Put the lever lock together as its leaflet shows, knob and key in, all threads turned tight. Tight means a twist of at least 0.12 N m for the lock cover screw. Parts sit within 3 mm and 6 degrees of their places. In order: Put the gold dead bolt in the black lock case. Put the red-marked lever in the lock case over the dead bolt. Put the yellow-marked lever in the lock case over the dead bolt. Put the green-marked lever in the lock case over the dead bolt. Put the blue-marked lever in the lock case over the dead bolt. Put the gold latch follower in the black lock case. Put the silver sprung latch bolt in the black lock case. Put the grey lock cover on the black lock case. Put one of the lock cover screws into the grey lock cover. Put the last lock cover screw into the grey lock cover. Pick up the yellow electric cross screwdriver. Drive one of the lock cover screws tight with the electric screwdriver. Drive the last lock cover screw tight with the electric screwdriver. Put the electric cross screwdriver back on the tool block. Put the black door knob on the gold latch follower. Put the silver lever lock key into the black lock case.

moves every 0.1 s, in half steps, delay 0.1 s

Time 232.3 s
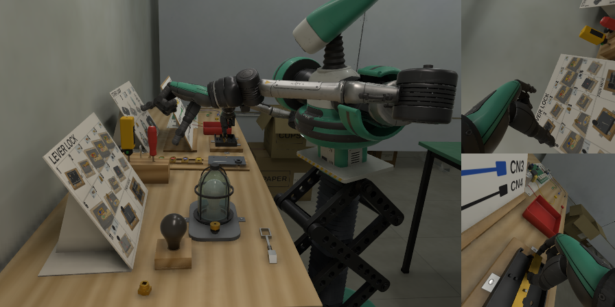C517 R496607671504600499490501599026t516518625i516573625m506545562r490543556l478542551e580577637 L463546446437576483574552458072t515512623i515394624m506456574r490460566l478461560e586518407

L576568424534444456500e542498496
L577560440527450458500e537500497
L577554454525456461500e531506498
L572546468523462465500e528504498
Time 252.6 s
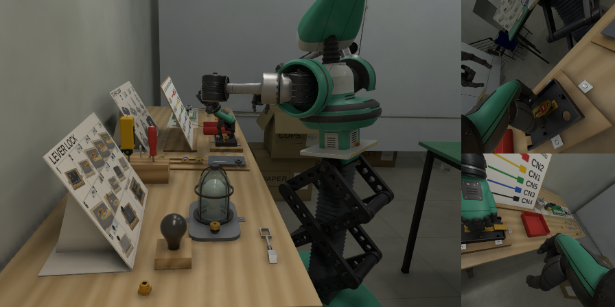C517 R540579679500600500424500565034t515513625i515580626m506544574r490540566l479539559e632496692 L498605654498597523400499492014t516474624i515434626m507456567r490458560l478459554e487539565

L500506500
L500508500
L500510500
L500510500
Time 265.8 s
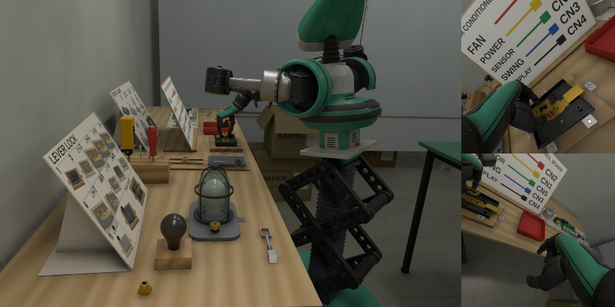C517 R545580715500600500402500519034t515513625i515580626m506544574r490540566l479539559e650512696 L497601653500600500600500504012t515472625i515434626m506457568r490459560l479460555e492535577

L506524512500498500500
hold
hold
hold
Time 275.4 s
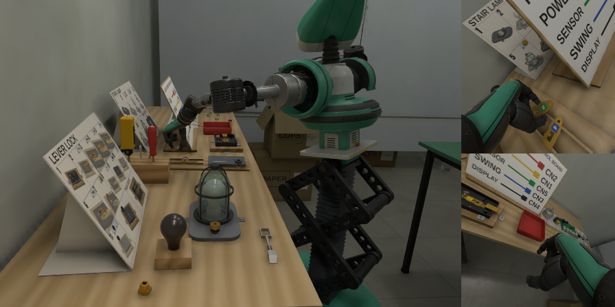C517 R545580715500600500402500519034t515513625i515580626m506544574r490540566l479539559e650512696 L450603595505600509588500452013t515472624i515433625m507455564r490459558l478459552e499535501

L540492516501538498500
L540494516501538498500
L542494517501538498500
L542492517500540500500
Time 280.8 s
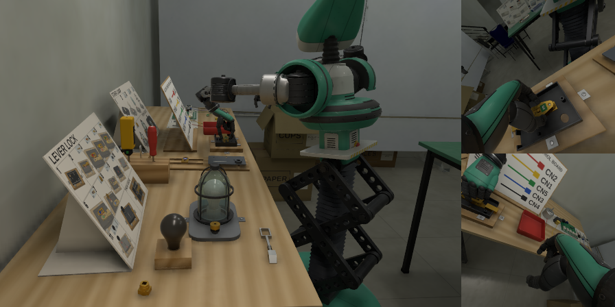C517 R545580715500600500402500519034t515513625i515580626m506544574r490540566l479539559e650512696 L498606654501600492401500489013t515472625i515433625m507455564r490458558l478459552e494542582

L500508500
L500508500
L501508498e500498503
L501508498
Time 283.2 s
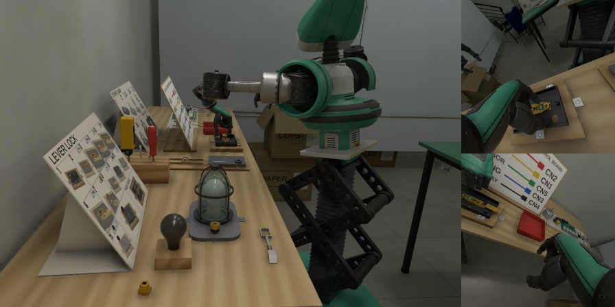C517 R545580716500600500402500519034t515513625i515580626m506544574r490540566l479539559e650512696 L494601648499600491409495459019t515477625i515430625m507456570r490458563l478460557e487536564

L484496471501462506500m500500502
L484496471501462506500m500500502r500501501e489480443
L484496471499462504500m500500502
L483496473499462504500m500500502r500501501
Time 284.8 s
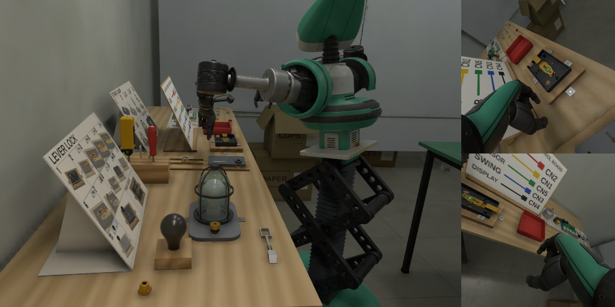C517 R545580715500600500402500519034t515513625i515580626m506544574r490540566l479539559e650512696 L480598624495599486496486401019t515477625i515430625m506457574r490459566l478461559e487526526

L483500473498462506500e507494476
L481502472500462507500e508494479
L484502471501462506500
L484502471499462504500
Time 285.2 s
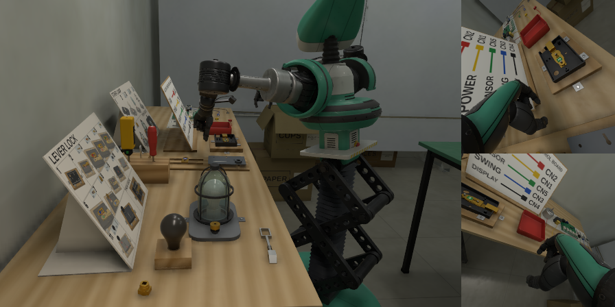C517 R545580715500600500402500519034t515513625i515580626m506544574r490540566l479539559e650512696 L476598618495599485524486404019t515477625i515430625m506457574r490459566l478461559e489525521

L483504473498462506500
L483504473498462506500
L483506473498462506500
L483504473498462506500
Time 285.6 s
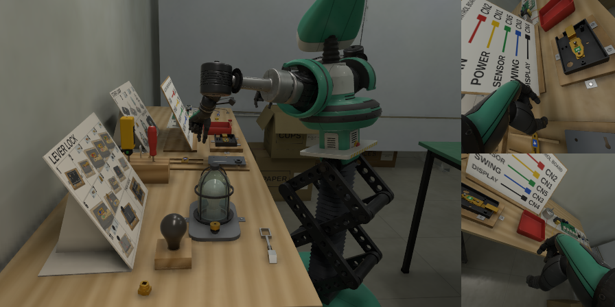C517 R545580715500600500402500519034t515513625i515580626m506544574r490540566l479539559e650512696 L472599612496598483550487415019t515477625i515430625m506457574r490459566l478461559e490526517

L484504471498464506500
L483504473500462507500
L481504472500462507500
L483504473498462506500e498496499
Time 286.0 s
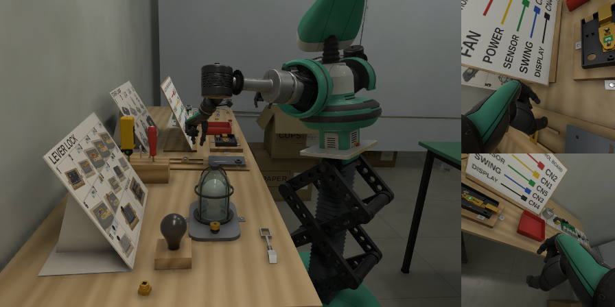C517 R545580715500600500402500519034t515513625i515580626m506544574r490540566l479539559e650512696 L468600606496598482573490432019t515477625i515430625m506457574r490459566l478461559e491528515

L483504473499462504500e498494506
L483504473498462506500
L484504471498462506500
L484506471498462506500
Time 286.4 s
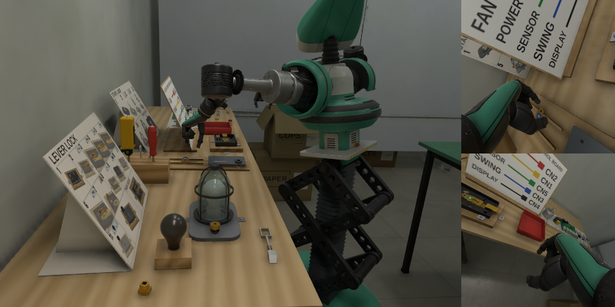C517 R545580716500600500402500519034t515513625i515580626m506544574r490540566l479539559e650512696 L464601599498598480591493459019t515477625i515430625m506457574r490459566l478461559e491528516

L484504474498464506500
L486504478498464506500
L487504481498462506500
L487506481499464504500
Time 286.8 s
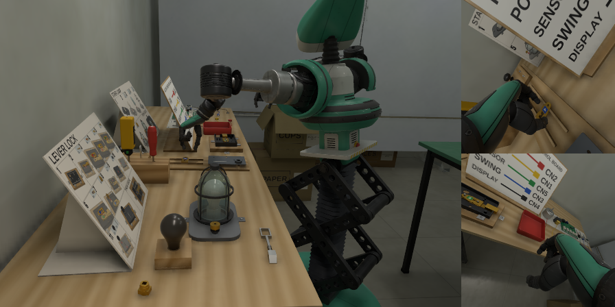C517 R545580715500600500402500519034t515513625i515580626m506544574r490540566l479539559e650512696 L461602594499598480598497481019t515477625i515430625m506457574r490459566l478461559e490528517

L487508481499470504500e495496514
L487516481499478504500
L490528483
L495528489
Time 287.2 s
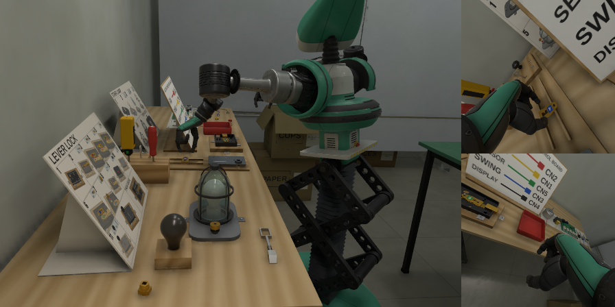C517 R545580715500600500402500519034t515513625i515580626m506544574r490540566l479539559e650512696 L459604590501598480600500504019t515477625i515430625m506457574r490459566l478461559e489528520

L498514496
hold
hold
hold
L501502498
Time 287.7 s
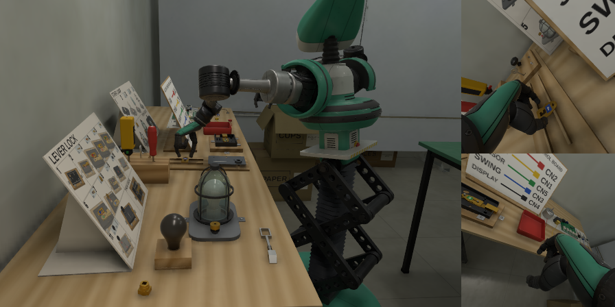C517 R545580715500600500402500519034t515513625i515580626m506544574r490540566l479539559e650512696 L458608589501598479600500505019t515477625i515430625m506457574r490459566l478461559e489529520

L502506501500502500500
L502508501
L502508501500502500500
L500508500
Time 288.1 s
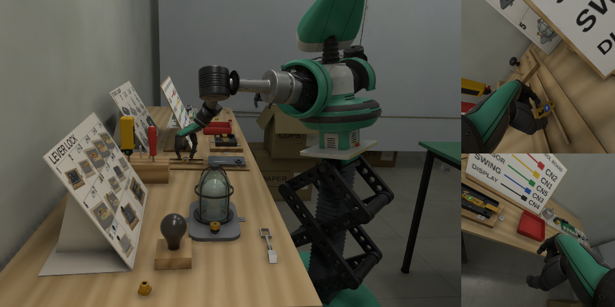C517 R545580715500600500402500519034t515513625i515580626m506544574r490540566l479539559e650512696 L458609589500598479600500504019t515477625i515430625m506457574r490459566l478461559e489530521

L500510500
L501510498
L501510498
L500510500
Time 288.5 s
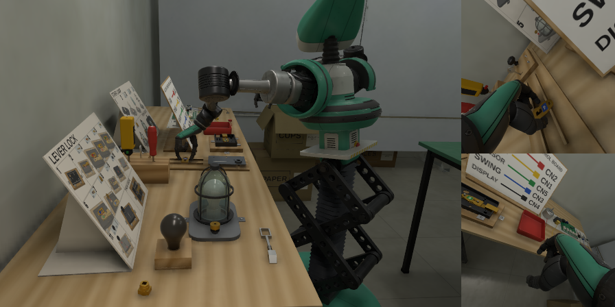C517 R545580715500600500402500519034t515513625i515580626m506544574r490540566l479539559e650512696 L458612589500598479600500503019t515477625i515430625m506457574r490459566l478461559e488530521

L500510500
L500506500
L501500498t501499500
hold
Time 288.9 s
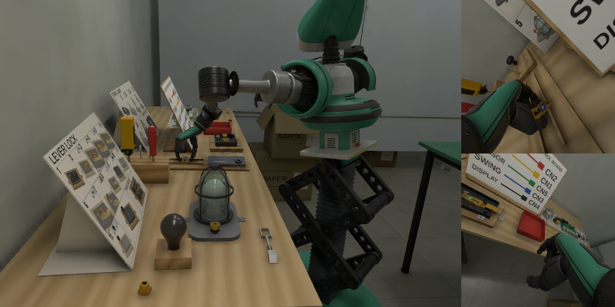C517 R545580715500600500402500519034t515513625i515580626m506544574r490540566l479539559e650512696 L458613589500598479600500503019t514477624i515430625m506457574r490459566l478461559e488531521

Lt501500500
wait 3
Lt500495500i500504500
hold
Lt500495500i500504500
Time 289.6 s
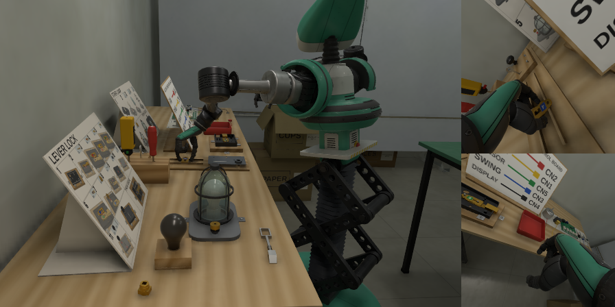C517 R545580715500600500402500519034t515513625i515580626m506544574r490540566l479539559e650512696 L458613589501598479600500503016t515475625i515431625m506457574r490459566l478461559e488531521

Lt500495500i500504500
Lt500495500i500504500
Lt500497499i500502499
Lt501493498i501506498m500500498r500500498l501500498
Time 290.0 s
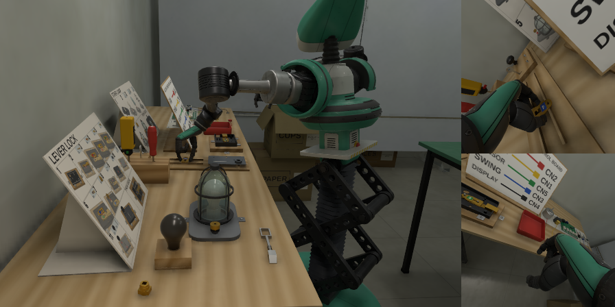C517 R545580715500600500402500519034t515513625i515580626m506544574r490540566l479539559e650512696 L458613589500598479600500504013t514473625i515434626m506457574r490459566l478461559e488531521

Lt501492498m500500497r500500497
L502488504i501507499m500500497l501500497
L506462512i501506499m500500497r500500497
L510452517500506500500m500500497r500500497l501500498
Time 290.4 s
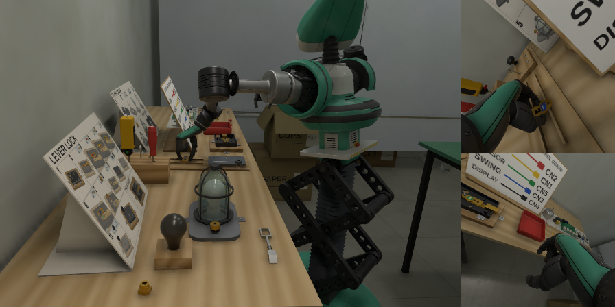C517 R545580715500600500402500519034t515513625i515580626m506544574r490540566l479539559e650512696 L459609590500598480600500504011t514471624i515434625m506456570r490460562l479461556e488530521

L513466519500520500500m500500497l500500498
L513482519500530500500m500500497r500500497l500500498
L513492517500536500500
L513496517500538500500m500500497r500499498l500499498
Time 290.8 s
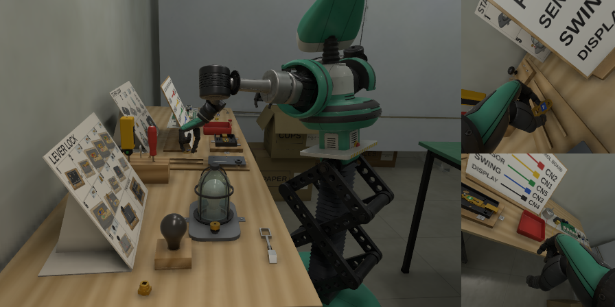C517 R545580716500600500402500519034t515513625i515580626m506544574r490540566l479539559e650512696 L461604594496598479599500484011t514471624i516434625m507456567r490460559l479461554e489529518

L515496520501538498500
L517494524501538498500
L519494526500538500500m500499499r500499499l500499499
L517496527500538500500
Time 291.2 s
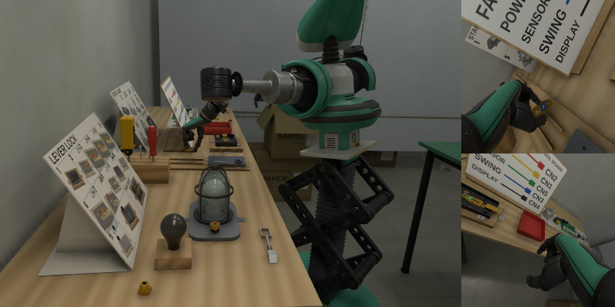C517 R545580715500600500402500519034t515513625i515580626m506544574r490540566l479539559e650512696 L464604599492598481592500460011t514471624i516434625m507456565r490459558l478460553e490530516

L517496527500538500500
L519496526501538498500
L519494526503538500500
L520494527503538500500
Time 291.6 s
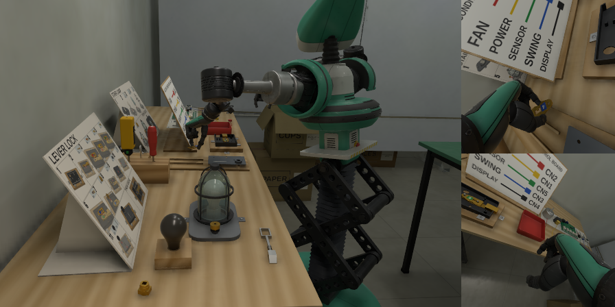C517 R545580715500600500402500519034t515513625i515580626m506544574r490540566l479539559e650512696 L468603605486598484575500434012t514471624i516434625m507455564r490458557l478459552e491530514

L520494527500538500500
L517496527500538500500
L517496527501538498500
L519496526501538498500
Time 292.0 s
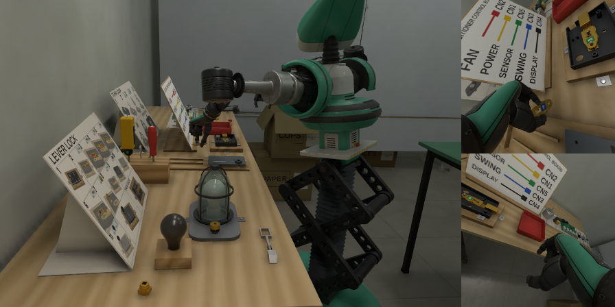C517 R545580715500600500402500519034t515513625i515580626m506544574r490540566l479539559e650512696 L471602611483598488556500417012t514471624i516434625m507455564r490458557l478459552e491530514

L519494526502538501500
L517494527502538501500
L516494526501538498500t502493498
L516494526501538498500e496490512
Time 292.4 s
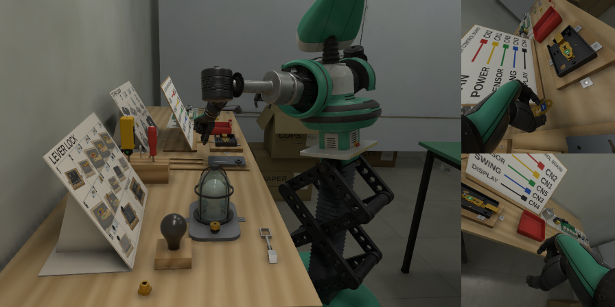C517 R545580715500600500402500519034t515513625i515580626m506544574r490540566l479539559e650512696 L475601617480598494527500404012t515471624i516434625m507455564r490458557l478459552e491530515

L519494526500538500500e494486518
L519494526500538500500
L519496526501538498500
L516494526501538498500
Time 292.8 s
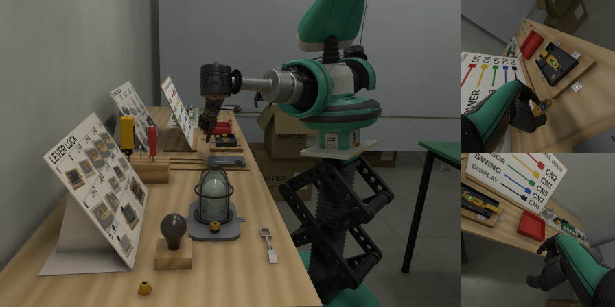C517 R545580715500600500402500519034t515513625i515580626m506544574r490540566l479539559e650512696 L479600622479598499503500400012t516471624i516434625m507455564r490458557l478459552e490527518

L516496526500538500500
L517496527500540500500
L517496527500540500500
L516494526501538498500
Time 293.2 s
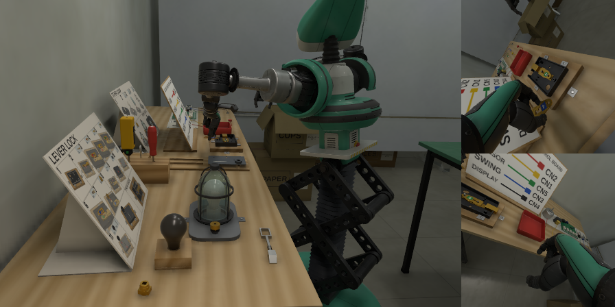C517 R545580715500600500402500519034t515513625i515580626m506544574r490540566l479539559e650512696 L482599629480598505474500403012t516471624i516434625m507455564r490458557l478459552e488526523

L515496523501538498500
L515496520502538501500
L513498519502538501500e493508527
L513498519500538500500e493506534
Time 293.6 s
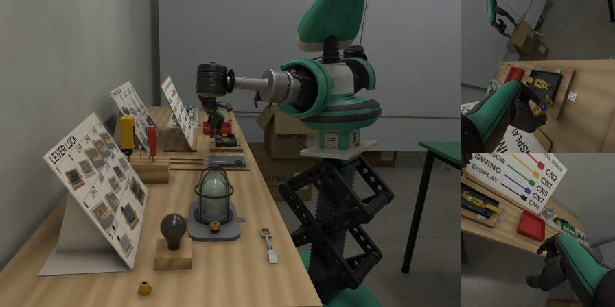C517 R545580715500600500402500519034t515513625i515580626m506544574r490540566l479539559e650512696 L486598634482598512446500416012t516471624i516434625m507455564r490458557l478459552e486528530

L514498525500538500500
L518498530500538500500
L521502532500540500500
L521502532500538500500
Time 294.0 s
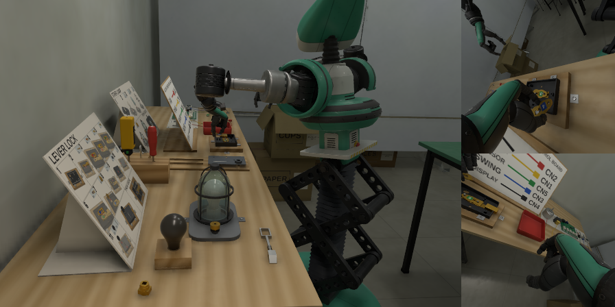C517 R545580715500600500402500519034t515513625i515580626m506544574r490540566l479539559e650512696 L489598640486598515427500432012t516471624i516434625m507455564r490458557l478459552e485530536

L520504531500538500500
L516504529500538500500
L516506529500538500500e503510558
L516506526500538500500t500494499i501507498e505506558
